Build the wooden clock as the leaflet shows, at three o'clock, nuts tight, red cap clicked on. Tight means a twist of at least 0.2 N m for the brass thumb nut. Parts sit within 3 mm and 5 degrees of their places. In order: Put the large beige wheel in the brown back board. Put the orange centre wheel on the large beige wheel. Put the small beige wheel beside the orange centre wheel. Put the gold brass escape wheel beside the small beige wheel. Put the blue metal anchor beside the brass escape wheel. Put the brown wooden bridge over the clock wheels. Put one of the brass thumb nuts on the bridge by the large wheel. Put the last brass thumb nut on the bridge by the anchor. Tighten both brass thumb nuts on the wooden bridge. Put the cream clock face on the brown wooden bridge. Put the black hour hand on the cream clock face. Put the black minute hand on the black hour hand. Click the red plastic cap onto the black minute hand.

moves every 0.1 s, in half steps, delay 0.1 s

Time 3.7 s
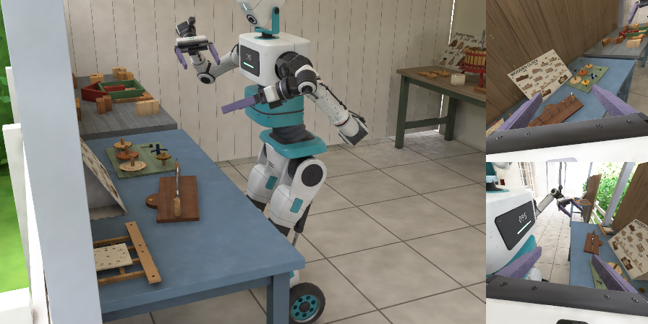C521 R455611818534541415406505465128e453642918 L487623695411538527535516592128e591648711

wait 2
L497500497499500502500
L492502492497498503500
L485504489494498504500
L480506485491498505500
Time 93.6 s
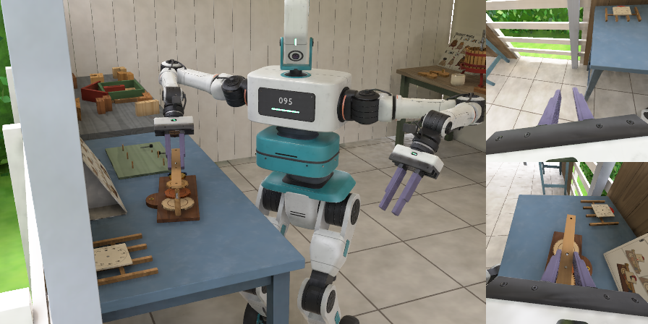C521 R443666668509571430401500488029e427613789 L591661579449575459437500578030e671618667

R500510500
R500512500
R500512500
R500512500
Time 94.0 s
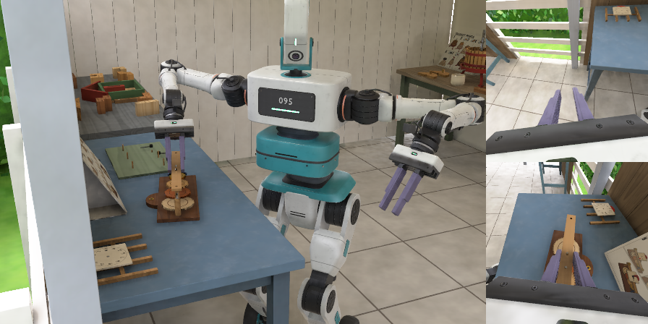C521 R443668668509571430401500488029e427613789 L591661579449575459437500578030e671618667

R500510500
R500510500
R499512502
R499512502
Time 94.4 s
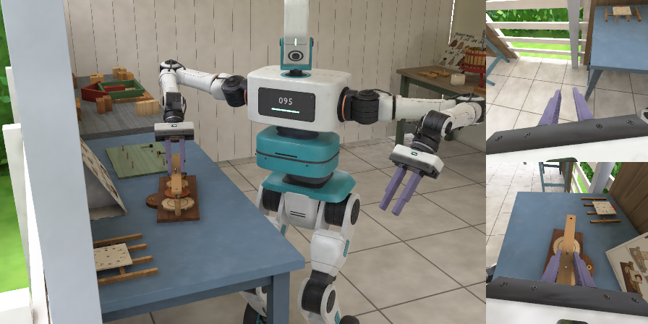C521 R443671668509571430401500488029e427613789 L591661579449575459437500578030e671618667

R500510500
R500510500
R500512500
R500512500
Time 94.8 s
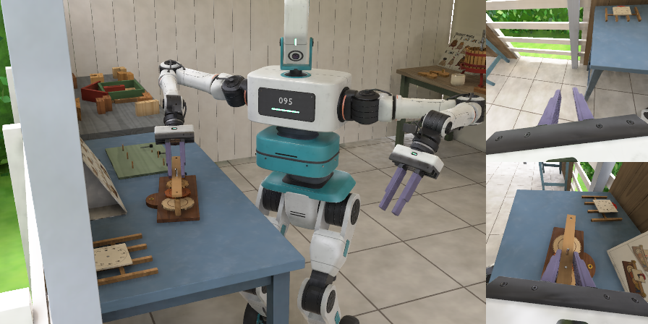C521 R443673668509571430401500488029e426613788 L591661579449575459437500578030e671618667

R500510500
R500510500
R500512500
R500510500
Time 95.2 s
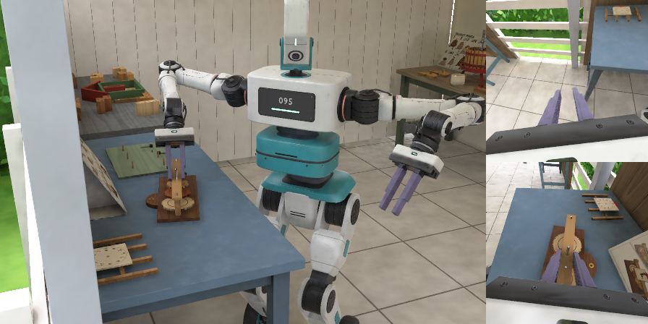C521 R443675668509571430401500488029e426614788 L591661579449575459437500578030e671618667

hold
hold
R500500500
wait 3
R500500500500500500515
hold
hold
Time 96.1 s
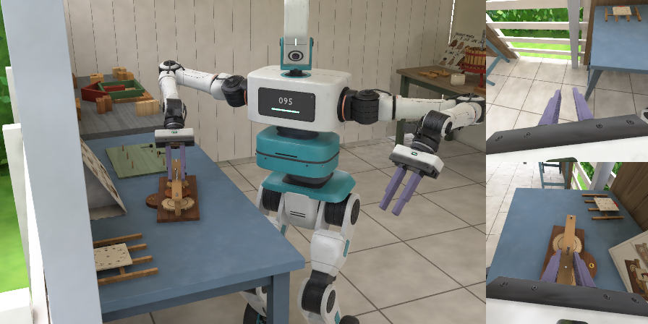C521 R443675668509571430401500488029e426614788 L591661579449575459437500578030e671618667

hold
hold
hold
R500498500
R500486500
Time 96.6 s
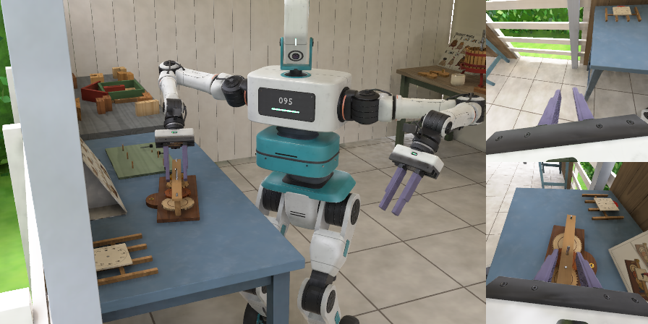C521 R443675668509571430401500488044e426614788 L591661579449575459437500578030e671618667

R497468503
R484450517502506501500
R468440534502512501500
R447454553500518500500
